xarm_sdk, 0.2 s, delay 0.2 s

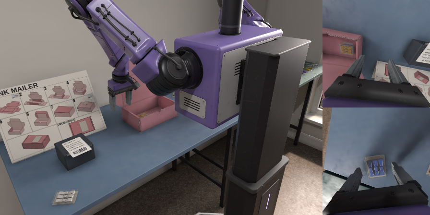R 325 -399 25, 0 0 -100, 81 59 0, 85. L 441 188 172, 18 0 -98, 0 100 0, 67. Base. Camera -419 670 650, 69 -56 -46, -65 -76 -3
right.set_servo_cartesian([324.7, -399.4, 25.3, -179.9, -0.1, 126.1])
right.set_gripper_position(768)
left.set_servo_cartesian([441.4, 188.4, 171.8, 179.9, 10.2, 179.7])
left.set_gripper_position(606)
base.move(0.0, 0.0, 0.0)

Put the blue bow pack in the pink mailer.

right.set_servo_cartesian([324.5, -399.2, 14.6, -180.0, 0.0, 126.0])
left.set_servo_cartesian([441.1, 188.6, 171.9, 179.9, 10.2, 179.7])
